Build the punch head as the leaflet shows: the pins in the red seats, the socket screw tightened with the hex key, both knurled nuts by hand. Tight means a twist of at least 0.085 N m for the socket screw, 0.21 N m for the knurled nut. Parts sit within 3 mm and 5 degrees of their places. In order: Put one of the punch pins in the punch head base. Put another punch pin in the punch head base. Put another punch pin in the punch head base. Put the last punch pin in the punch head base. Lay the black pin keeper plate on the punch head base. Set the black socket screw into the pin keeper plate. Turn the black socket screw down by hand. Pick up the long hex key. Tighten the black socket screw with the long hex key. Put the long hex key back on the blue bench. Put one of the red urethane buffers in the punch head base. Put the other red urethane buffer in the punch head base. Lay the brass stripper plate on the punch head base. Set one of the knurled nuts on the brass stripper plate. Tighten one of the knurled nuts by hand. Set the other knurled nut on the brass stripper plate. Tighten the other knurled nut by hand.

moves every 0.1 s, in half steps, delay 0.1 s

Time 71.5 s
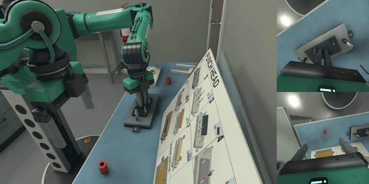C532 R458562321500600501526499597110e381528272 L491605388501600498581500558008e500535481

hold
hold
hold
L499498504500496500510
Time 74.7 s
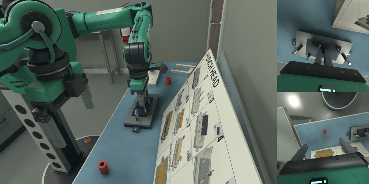C532 R458562321500600501526499597110e381529272 L492604388499600499478499403009e500534480

L497498503500622500500
L497498503500622500500e500504497
L497498503500622500500
L497498503500622500500e500502497
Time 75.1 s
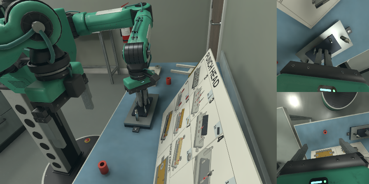C532 R458563321500600501526499597110e381529272 L492604388500600500407500464009e500534480

L497498503500622500500
L499498504501624498500e500502497
L499498504501624498500
L499498504501622498500e500500500
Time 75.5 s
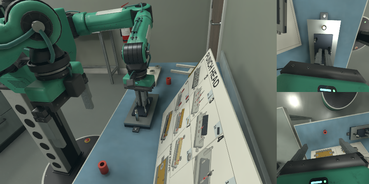C532 R458562321500600501526499597110e381529272 L491604388500600500408500540009e500535480

L499498504500622500500e500498500
L499498504500622500500
L499498504500622500500e500502500
L499498504498624499500
